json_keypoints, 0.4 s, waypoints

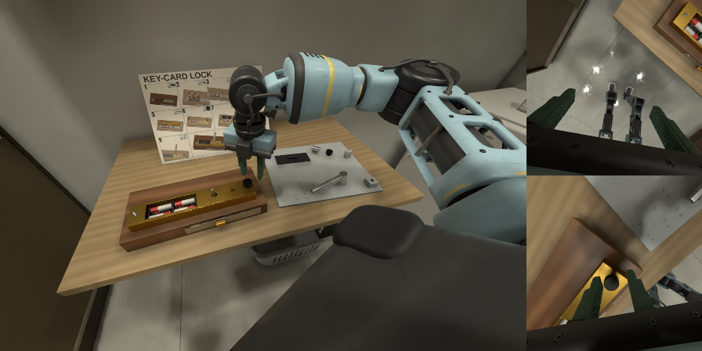R 498 -271 116, 0 0 -100, -87 -50 0, 36. L 404 155 283, 0 0 -100, 0 -100 0, 110. Base. Head -40 43. Camera 198 -53 452, 55 -47 -69, -65 -76 0
{"right": {"points": [497.8, -271.3, 236.0, 522.3, -257.7, 116.0, 474.0, -285.3, 115.9]}, "left": {"points": [404.1, 154.9, 403.1, 404.1, 89.8, 283.1, 404.0, 219.8, 283.0]}, "base": [0.0, 0.0, 0.000], "head": [-0.707, 0.755]}

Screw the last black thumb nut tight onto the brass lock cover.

{"right": {"points": [493.4, -366.0, 245.5, 506.7, -338.8, 125.5, 480.8, -392.7, 125.4]}, "left": {"points": [403.8, 154.2, 403.3, 403.8, 89.1, 283.3, 403.7, 219.1, 283.2]}, "base": [0.0, -0.2, 0.000]}
